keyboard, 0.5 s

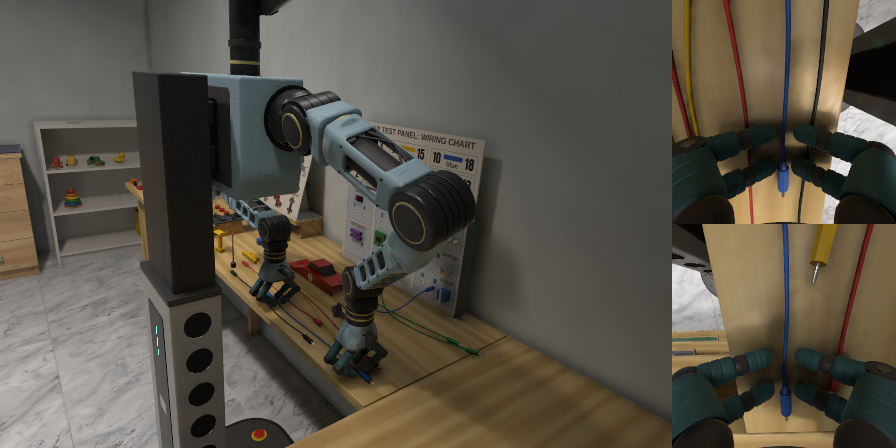R 68 600 801, -2 100 2, 83 0 56, 18, tips 19 -17 109, 19 17 109, -19 17 109, -19 -17 109. L -138 600 1084, 2 100 -3, -81 0 -58, 14, tips 19 15 109, 19 -15 109, -19 -15 109, -19 15 109. Base. Camera 593, 2 31 95, 100 -5 0

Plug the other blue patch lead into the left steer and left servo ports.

R> d1 f1 s1 x10 thumb 0 5 0 index 0 -5 0 middle 0 -5 -1 ring 0 5 0 L> f1 w1 x10 thumb 0 -5 0 index 0 5 0 middle 0 6 0 ring 0 -6 0
